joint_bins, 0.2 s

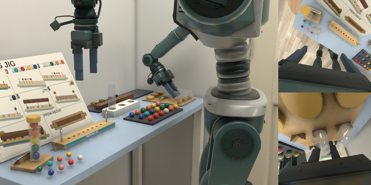R joints 35 68 -74 52 97 -92 -1, 209 -567 33, -63 23 -74, -34 -94 0, 30. L joints 107 35 -115 114 -83 71 -105, 399 122 250, 0 0 -100, 0 -100 0, 110. Torso joints 507. Base. Camera 48 1101 431, 19 -95 -23, -98 -20 0

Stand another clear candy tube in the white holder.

129 133 129 135 128 126 131 48 128 128 128 128 128 128 128 255 128 128 128 128
